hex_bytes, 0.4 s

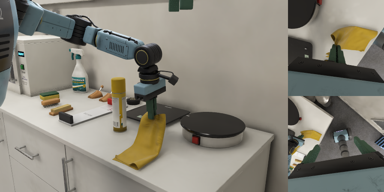R 65 -27 517, 0 100 0, 6 0 -100, 110. L 24 316 875, 6 100 7, -64 9 -76, 3. Camera 432, 0 27 96, 100 1 0

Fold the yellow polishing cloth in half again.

800800800800800800000803A4D7B7939802803FB8
